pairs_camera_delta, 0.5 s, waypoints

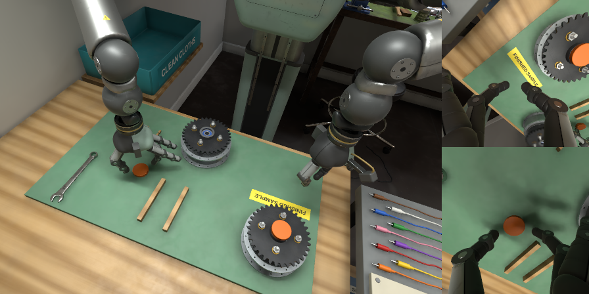R -222 48 686, -10 64 76, 91 -25 33, 58, tips 0 -39 145, 23 103 129, 0 37 146, -23 101 131. L 220 74 601, -10 64 76, -86 32 -39, 20, tips 0 20 145, 23 -103 129, 0 -18 147, -23 -103 129. Base. Camera 626, 10 -64 -76

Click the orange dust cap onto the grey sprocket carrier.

R: position x=-3 y=+13 z=+18 rotation rx=-0.1 ry=-0.1 rz=+0.5 grip=-15 thumb thumb_x=+0 thumb_y=+8 thumb_z=+0 index index_x=+0 index_y=+0 index_z=+0 middle middle_x=+0 middle_y=-8 middle_z=+0 ring ring_x=+0 ring_y=+2 ring_z=-2 | L: position x=+1 y=+0 z=+0 thumb thumb_x=+0 thumb_y=+1 thumb_z=+0 index index_x=+0 index_y=+0 index_z=+0 middle middle_x=+0 middle_y=+0 middle_z=+0 ring ring_x=+0 ring_y=+0 ring_z=+0 | base forward=+0 left=+0 turn_left=+0.0
